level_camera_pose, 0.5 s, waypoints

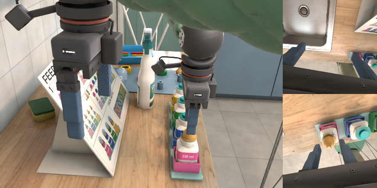R 124 383 568, 0 100 0, 6 0 100, 44. L -69 223 369, 0 100 0, 20 0 98, 110. Base. Camera 1430, 1 48 88, 100 -2 0
R531596392500600500506500600044 L483556342500600500520500598110 B500500500

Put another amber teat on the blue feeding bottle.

R533584415500600500507500600044
